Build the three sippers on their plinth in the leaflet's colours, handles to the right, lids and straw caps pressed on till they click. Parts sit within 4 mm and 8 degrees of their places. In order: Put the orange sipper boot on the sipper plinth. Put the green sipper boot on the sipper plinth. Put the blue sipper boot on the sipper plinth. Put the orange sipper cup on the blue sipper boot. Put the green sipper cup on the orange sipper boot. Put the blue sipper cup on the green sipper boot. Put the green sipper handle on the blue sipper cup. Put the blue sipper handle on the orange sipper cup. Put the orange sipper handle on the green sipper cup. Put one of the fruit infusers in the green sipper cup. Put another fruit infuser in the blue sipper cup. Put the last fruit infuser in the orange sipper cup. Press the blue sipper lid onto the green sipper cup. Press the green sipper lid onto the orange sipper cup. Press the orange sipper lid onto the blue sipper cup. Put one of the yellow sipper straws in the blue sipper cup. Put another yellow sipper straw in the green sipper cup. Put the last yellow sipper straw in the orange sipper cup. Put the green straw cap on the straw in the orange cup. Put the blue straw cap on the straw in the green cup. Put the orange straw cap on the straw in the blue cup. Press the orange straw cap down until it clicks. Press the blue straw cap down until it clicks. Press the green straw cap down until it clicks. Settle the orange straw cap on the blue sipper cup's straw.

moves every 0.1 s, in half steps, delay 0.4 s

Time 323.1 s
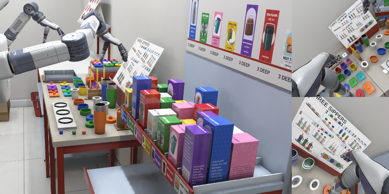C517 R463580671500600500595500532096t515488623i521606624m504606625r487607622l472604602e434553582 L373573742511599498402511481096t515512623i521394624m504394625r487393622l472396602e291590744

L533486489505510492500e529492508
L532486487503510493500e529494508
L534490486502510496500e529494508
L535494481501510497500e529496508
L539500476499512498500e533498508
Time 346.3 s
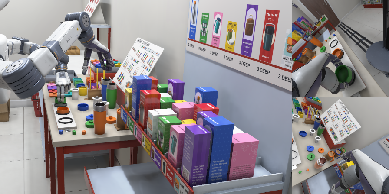C517 R453575585500600500559500581096t515488623i521606624m504606625r487607622l472604602e413564496 L392640685500600500468500595052t515487624i524421625m506420625r490457556l478459551e318582750

L500512500
L500512500e503496501
L500508500
hold
hold
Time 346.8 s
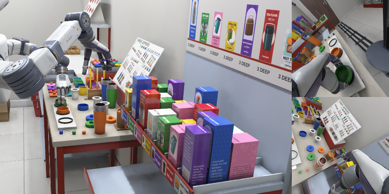C517 R453575585500600500559500581096t515488623i521606624m504606625r487607622l472604602e413564496 L392643685500600500468500595052t515487624i524421625m506420625r490457556l478459551e318583750

Lt500486499i500507500m500507499
Lt500495500i500502500m500502500
Lt500501500i500499500m500499500
Lt500503500i500497500m500497500
Lt500505500i500495500m500495500
Lt500505500i500494500m500494500r500502503l500501504
Lt500503500m500496500r500503504l500501503
Lr500502507l501502506
L500496500r500500504l501500503
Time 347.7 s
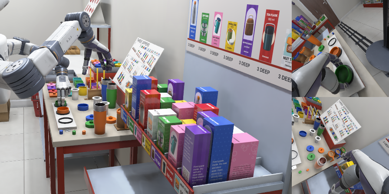C517 R453576585500600500559500581096t515488623i521606624m504606625r487607622l472604602e413564496 L392644685500600500468500595057t515490624i524418625m506418625r490457556l478459551e319583750

L500474500500502500500t500499500r500500503l500500503
L506452501500506500500r500500502l500500502
L531450500500516500500r500500502
L556466498500528500500r500500502
L575482496500536500500r500500502l501500501
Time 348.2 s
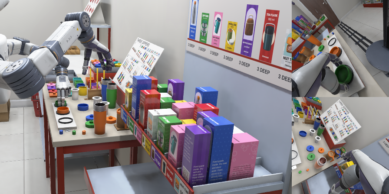C517 R453576585500600500559500581096t515488623i521606624m504606625r487607622l472604602e413564496 L392644685500600500468500595066t515494624i524413625m506413625r490459562l478460556e319583750

L583494498500536500500
L583502498500536500500
L581504497500536500500e604508471
L573510497500534500500
L567516498500532500500
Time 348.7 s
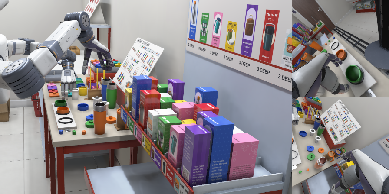C517 R453575585500600500559500581096t515488623i521606624m504606625r487607622l472604602e413564496 L401635685500600500484500599065t515493624i524413625m506413625r490459565l478460559e330583749

L544528499500524500500
L523532500502514499500
L506524501502506499500
L500510500
hold
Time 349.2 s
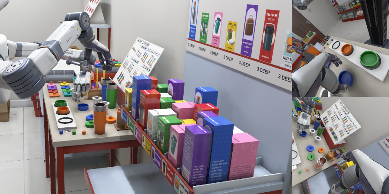C517 R453575585500600500559500581096t515488623i521606624m504606625r487607622l472604602e413564496 L420637684500600500513500599065t515493624i524413625m506413625r490459566l479460559e353587742

hold
hold
L500512500
L501524502
L501534502
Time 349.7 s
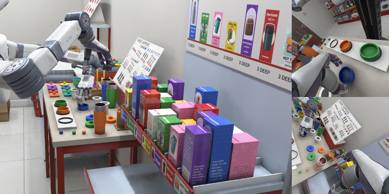C517 R453575585500600500559500581096t515488623i521606624m504606625r487607622l472604602e413564496 L423642684500600500520500598065t515493624i524413625m506413625r490459566l479460559e358589740

L501530502
L500520500
hold
hold
hold
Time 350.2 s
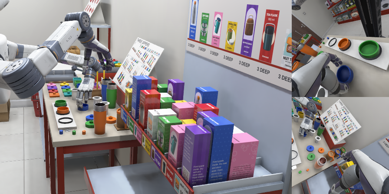C517 R453576585500600500559500581096t515488623i521606624m504606625r487607622l472604602e413564496 L423647685500600500520500598065t515493624i524413625m506413625r490459566l479460559e358591739

Lt500494500i500505500m500505500
hold
Lt500495500i500505500m500505500
Lt500496500i500505500m500505500
Lt500501500i500501500m500505500
Lt500499500m500501500
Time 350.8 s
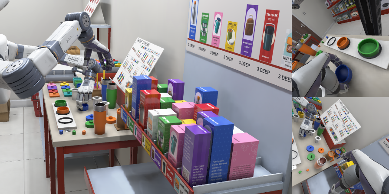C517 R453576585500600500559500581096t515488623i521606624m504606625r487607622l472604602e413564496 L423648684500600500520500598060t515490624i524416625m506416625r490459566l479460559e358592739

Lt501491500i499503500m500502500r500500499
Lt501484499i499507500m500505499r500500497l500500497
Lt501481498i499509499m500507498
Lt501483498m500508498r500500497
L499486494500494500500t501482498i499510499m500509498r500500497l501499498
L496460486500486500500t501482497l501499498
L493442466500476500500r500500497l500499498e489470512
